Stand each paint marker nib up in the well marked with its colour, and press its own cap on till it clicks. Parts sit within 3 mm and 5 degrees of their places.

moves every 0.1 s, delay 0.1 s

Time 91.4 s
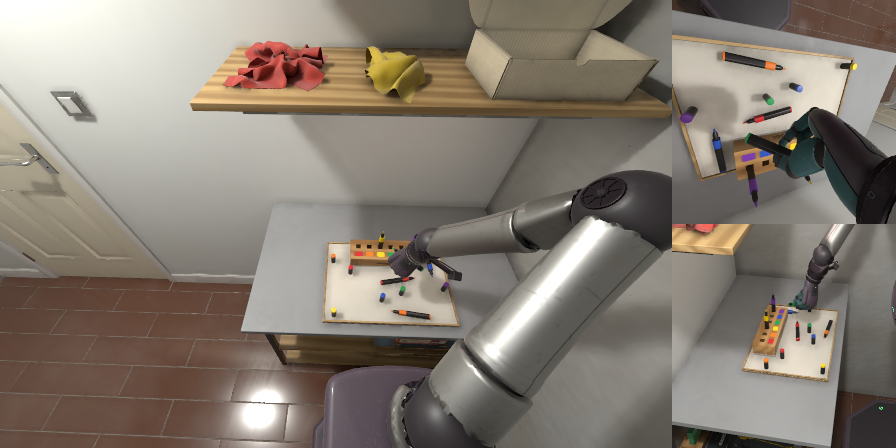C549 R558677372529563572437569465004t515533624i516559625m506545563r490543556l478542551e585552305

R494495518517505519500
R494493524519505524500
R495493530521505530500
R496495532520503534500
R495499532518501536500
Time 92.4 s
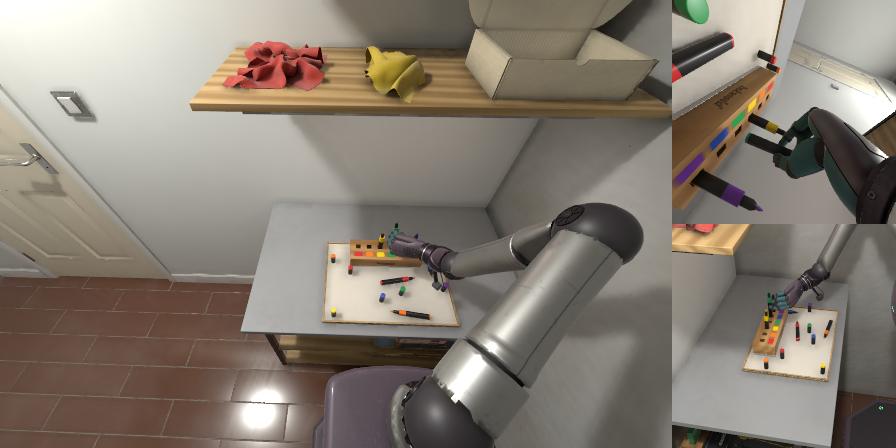C549 R551677395493535593400504491004t515533624i516559625m506545563r490543556l478542551e597574314

R499508501t501505499i501495499
Rt501504499i501496499m500499501r500500501l501500501
Rm500499502r500499502l501499502
Rm500499503r500499502
Rr500499502l500499502
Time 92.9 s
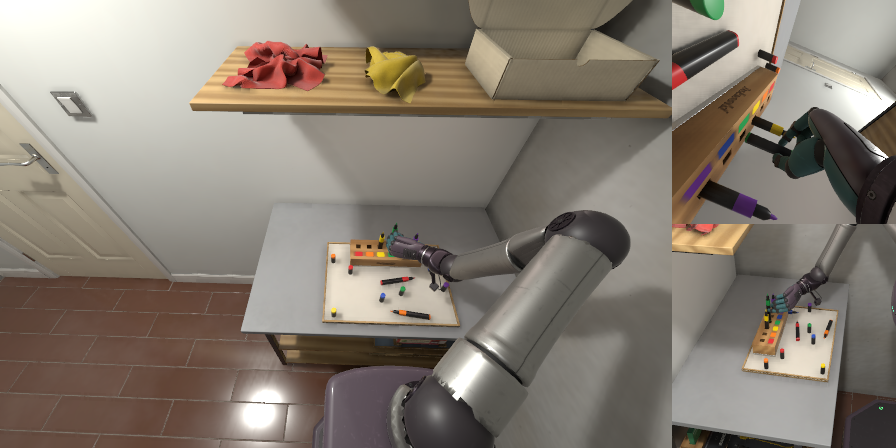C549 R551679396490534594401500489005t516532624i516560625m506544565r490542558l479541552e599580316

R500499499
R500499499501502500500
R499500498502505500500
R499502498502507501500
R499503498
R500504499e506508498
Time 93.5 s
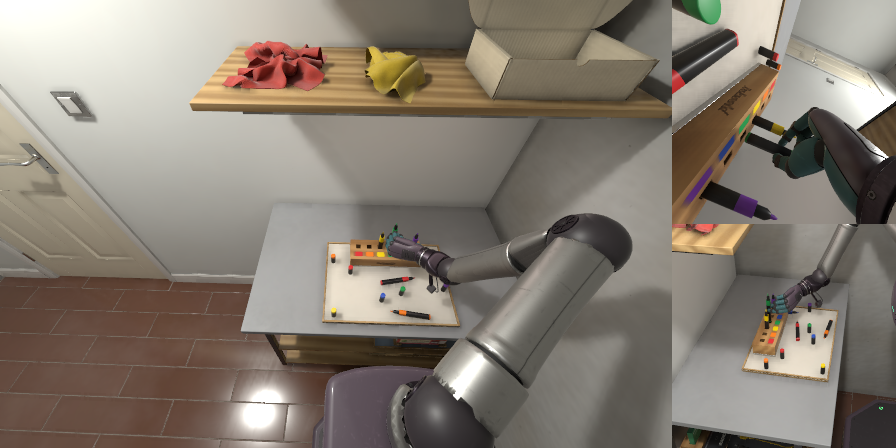C549 R551680396495532595400499495004t516532624i516560625m506544566r490542559l478540554e600581315

R500505499e503505500
R500506499e502506501
R499507499e500506503
R499507499e501506502
Re501504501
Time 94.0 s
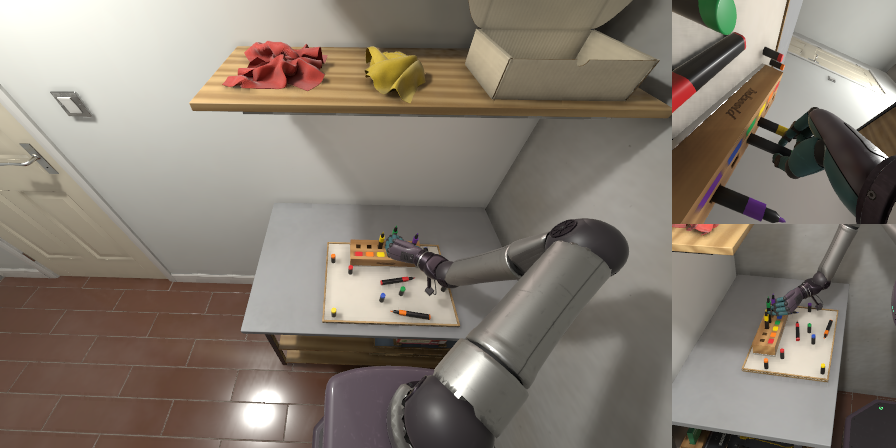C549 R551683396496532595400499496004t516532624i516560625m506544566r490542559l478540554e602584315

hold
hold
R500505499
R500510499
R500515499
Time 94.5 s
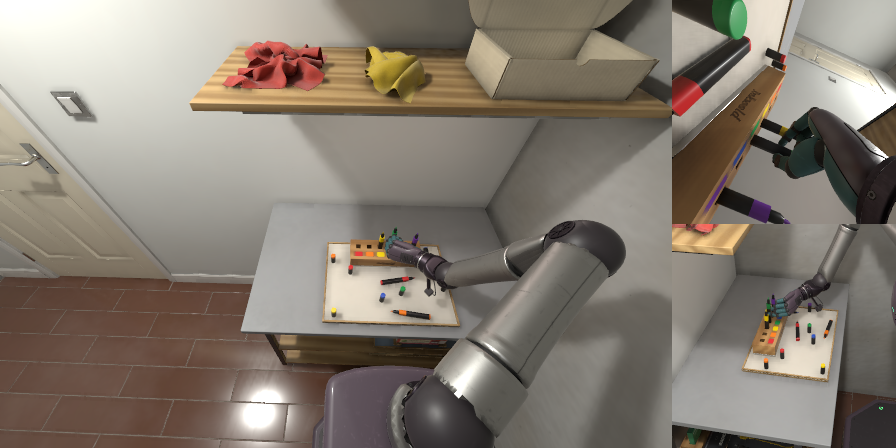C549 R551684396496532595400499496004t516532624i516560625m506544566r490542559l478540554e602585316

R499516499
R500513499
R500510499t500503499i500497499
R500505499t500501500i500499500
Rt500499500i500501500
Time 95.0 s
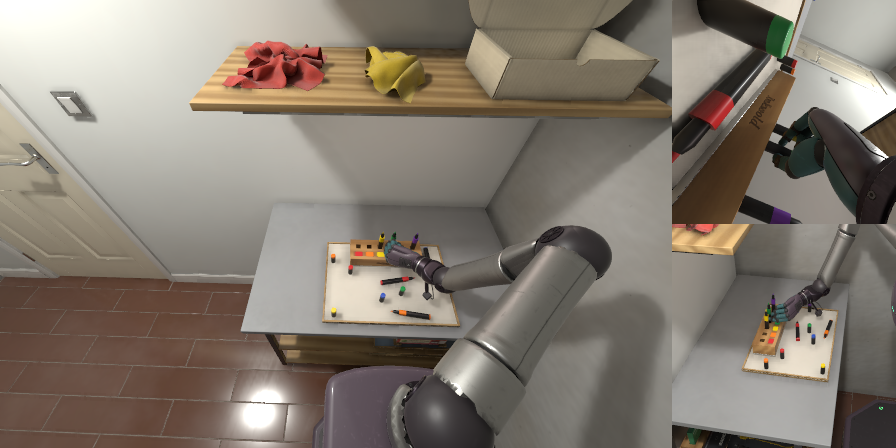C549 R551690396496532595400499496005t516532624i516560625m507544566r490542559l478540554e602591317

Rt500497500i500503500
Rt500497500
hold
Ri500502500m500499503r500500502l500500502
R500498496i499502500m500500505
R500496491499500499500t499500500m500500505
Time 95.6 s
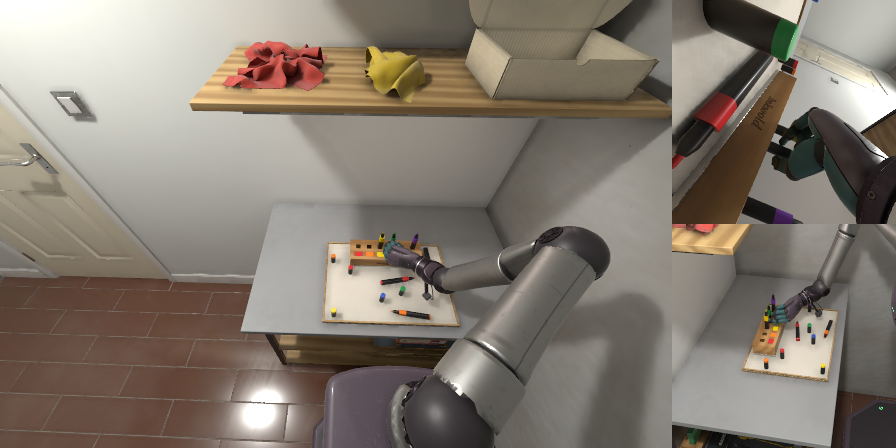C549 R551691396496532595400499496010t516529624i516563625m507544567r490542560l478540554e602592318

R500494485497500495500m500500505r500500502l500500502
R500492479493500489500t500497500i500503500m500500502
R500491475487501481500t500497500m500500502r500500502
R499491472481500474500r500500502l501500502e468439498
R499493471478499470500r500500502e456436500
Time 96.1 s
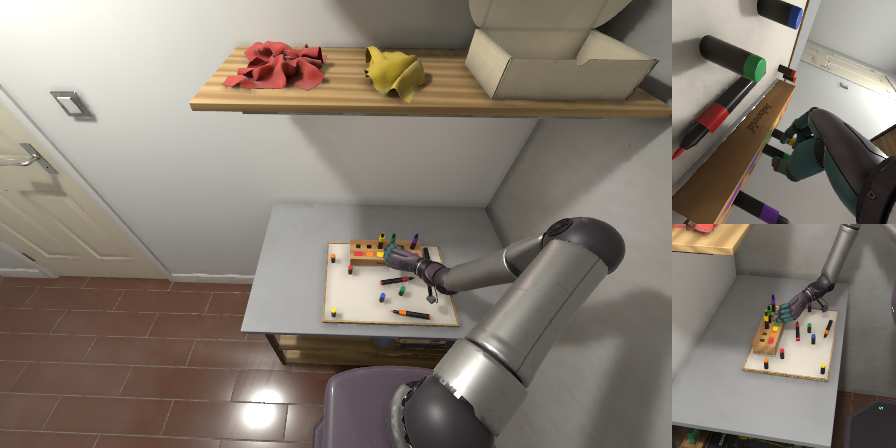C549 R551689389501540592401511496013t515527624i515567625m507543573r490542563l478540557e600581316

R499494470476498470500
R499496470475496470500r500499501l500499501
R500497471474495471500r500499501
R501498472474495471500e488484494
R502498473473494472500l501500500e501498497
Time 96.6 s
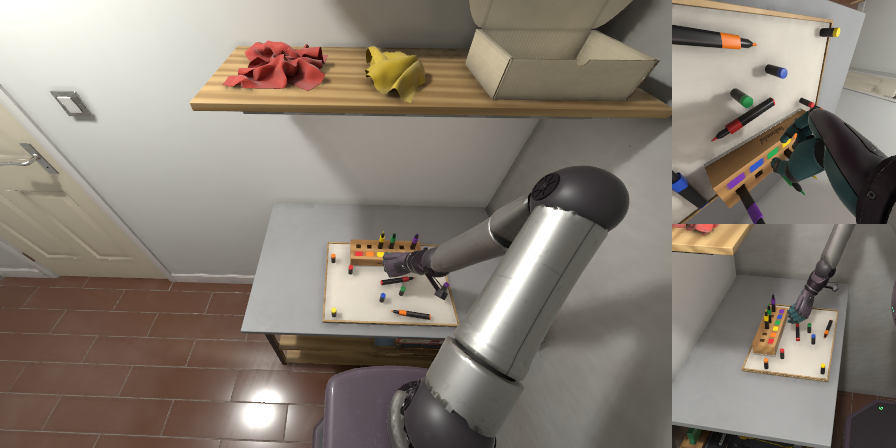C549 R552688375521565573416550480015t515526624i515568625m507543574r490541565l478539559e581557316

R502499473472492474500r500500501
R500500472470491477500
R500501472469490479500
R500501472468489480500
R501502473467488483500
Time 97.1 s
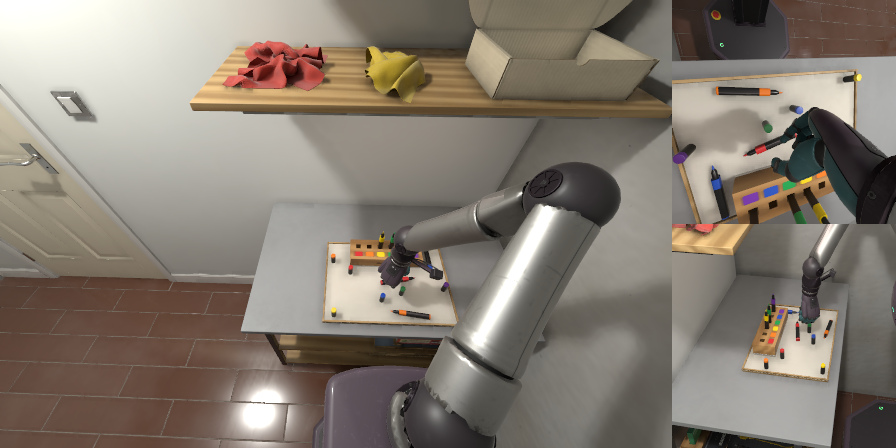C549 R554688362543578546444563446015t515526624i515568625m507543574r490541566l479539559e579559318

R501503473466488485500
R502503474466487489500
R502504474465486494500
R503505474466486500500
R504507475469486505500e506535516
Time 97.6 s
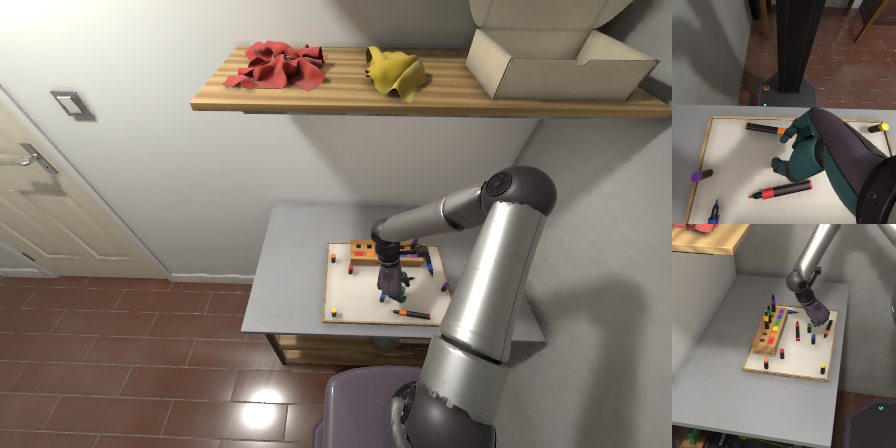C549 R555689349553583514471534411015t515526624i515568625m507543574r490541566l479539559e572570330

R504509480477489508500
R503511485486493508500
R502510491
R501507495498498502500
R501504498
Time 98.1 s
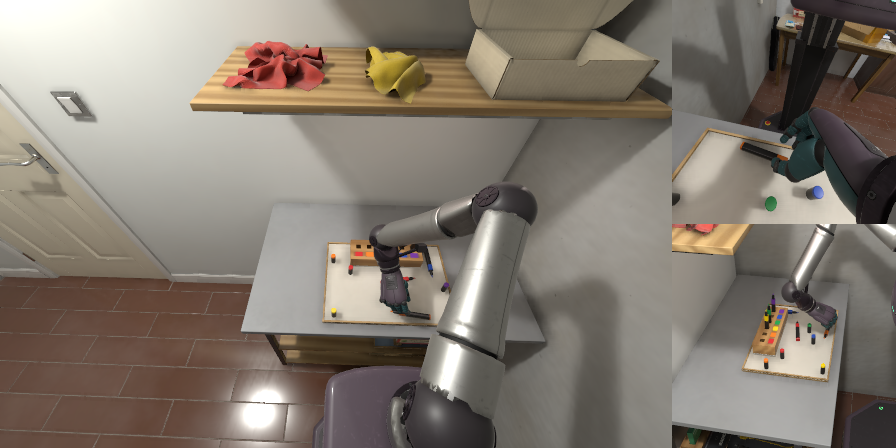C549 R556694340545589493484501401015t515526624i515568625m507543574r490541566l479539559e575581334

hold
hold
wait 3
R500510499
R500519498
R500524498
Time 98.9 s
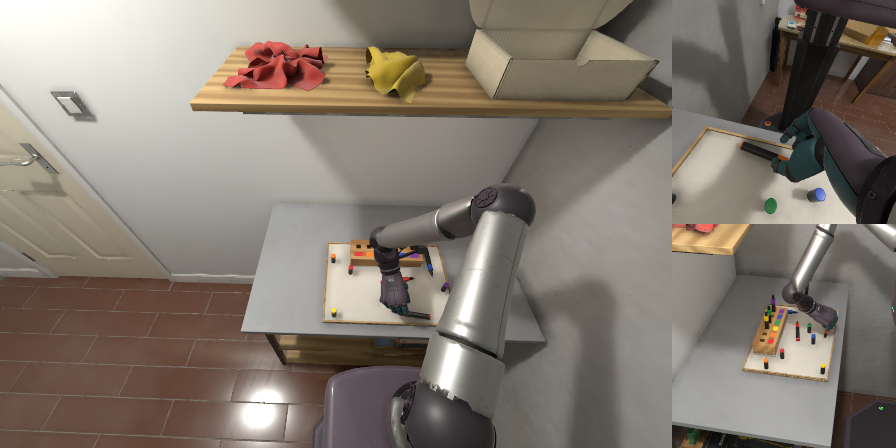C549 R556696340545589494485500401015t515526624i515568625m507543574r490541566l479539559e575582335

R500521499
R501515499
R501508499500500500500
R500503500
R500501501
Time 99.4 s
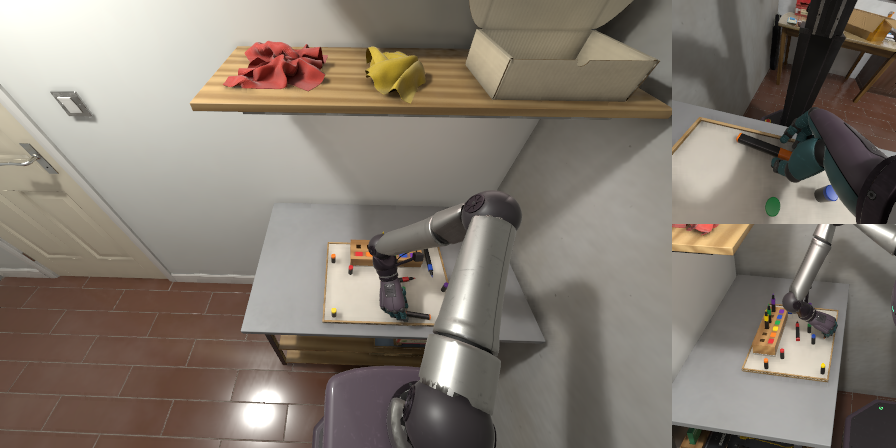C549 R556704339545589493485500401015t515526624i515568625m507543574r490541566l479539559e574589337

R500500503
R501500504
R501499504
R501499504
hold
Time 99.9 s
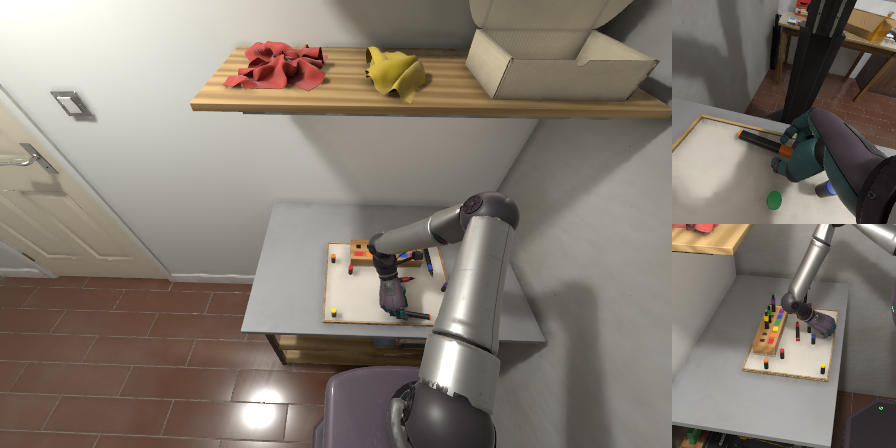C549 R557704341545589493485500401015t515526624i515568625m507543574r490541566l479539559e574590338

R501500502
hold
hold
R500499499
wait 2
R500499496500502500500
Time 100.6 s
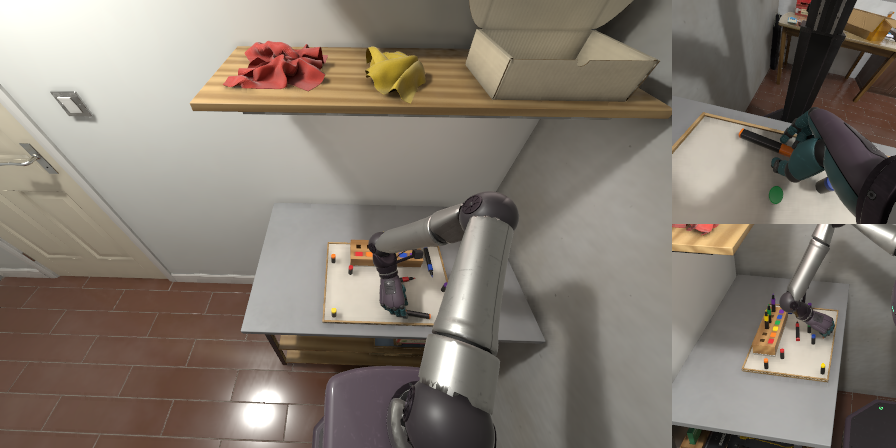C549 R557704342545589493485500401015t515526624i515568625m507543574r490541566l479539559e574590338

R500499493500503500500
R500502494500503500500
R500505497t500501500i500498500
R500507499t500505499i500495499r500500499
R500505499t500505500i500496500r500499500
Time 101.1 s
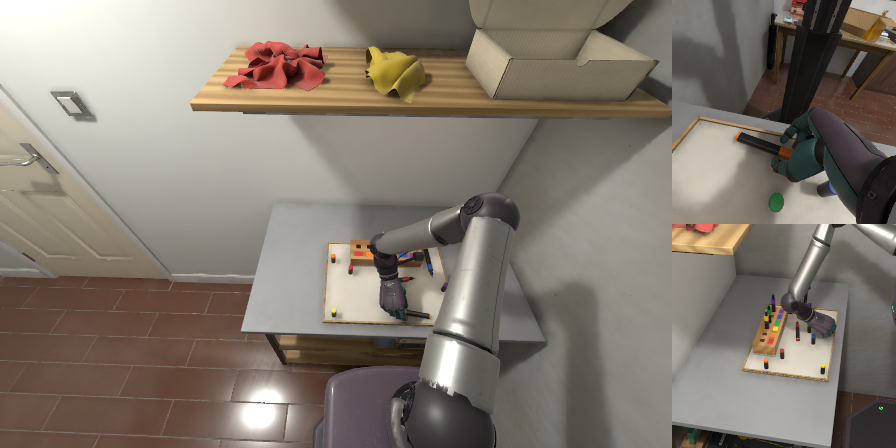C549 R557705340545589492482500402014t515526624i515567625m507543574r490541566l479539559e574590338

Rt500501500i500499500
Rt500504499i500496499m500500499r500500499l500500499
Rt500509498i501491498m500500497r500500497l500500497
Rt500511497i501490497
Rt500507498i501494498m500500497r500500497l501500497
